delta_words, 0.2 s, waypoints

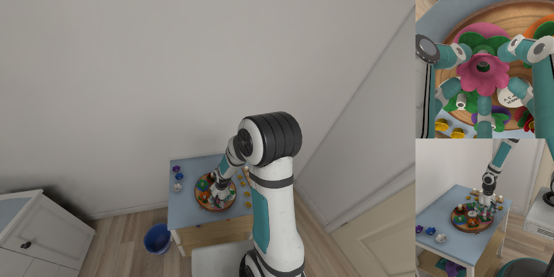R 67 794 413, -1 100 6, -17 -6 98, 55, tips 0 -35 146, 33 -11 146, 21 29 146, -21 29 146, -34 -11 146. Base. Camera 873, 0 63 78, 100 0 0

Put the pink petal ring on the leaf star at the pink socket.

R down 5 close 15t500501499i496502499m497497499r503498499l503500499
